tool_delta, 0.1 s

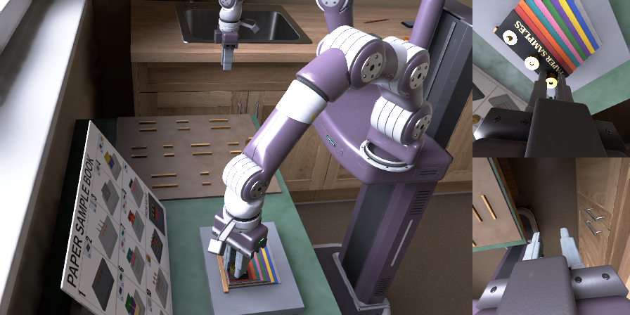R 18 613 1387, 0 100 -1, -19 1 98, 32. L 55 681 575, 0 100 -1, 77 0 -64, 18. Base. Camera 1555, 5 59 81, 100 -8 0

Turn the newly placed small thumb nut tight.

R500500500 L500500501500500502483 B500500500
